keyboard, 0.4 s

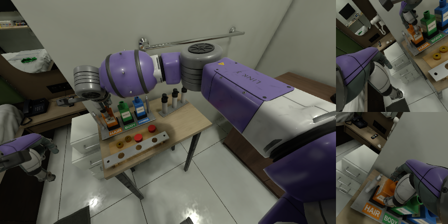R -271 351 350, 1 100 0, -50 0 87, 44, tips 15 16 124, 24 75 125, 6 74 126, -11 42 56. L -321 317 123, 0 100 0, 49 0 -87, 46, tips 15 -3 125, 15 -85 126, 6 -43 74, -10 -40 66. Base. Head -29 45. Camera 448, 0 70 71, 100 0 0

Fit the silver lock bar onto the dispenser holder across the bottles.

R> d24 r48 s11 z13 thumb 0 -4 0 index 0 6 0 middle 0 7 0 ring 1 -2 8 L> d30 f20 w12 x15 thumb 0 -1 0 middle 1 1 0 ring -1 0 0
